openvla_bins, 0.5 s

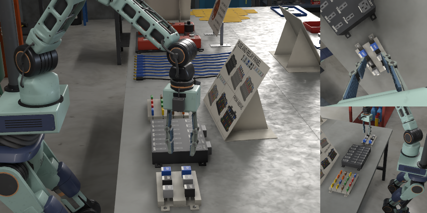R 62 116 1465, 1 93 36, 97 8 -24, 51. Base. Camera 1558, -3 -93 -36

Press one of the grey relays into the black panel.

142 166 113 127 78 109 82 128 128 128
